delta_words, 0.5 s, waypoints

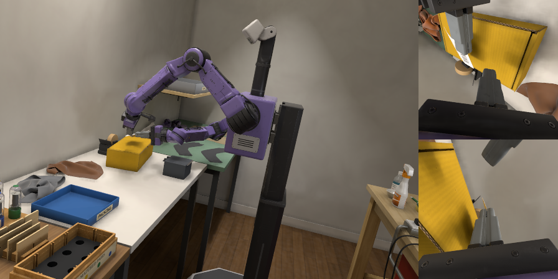R -296 397 1638, -97 15 17, -15 -99 2, 0. L -321 373 1552, -16 78 60, -14 59 -80, 0. Base. Camera 554, 4 22 98, 99 -17 0

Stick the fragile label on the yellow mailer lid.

R down 6 tipaway 0 open 4 L away 1 tipaway 0 open 3 B500500500
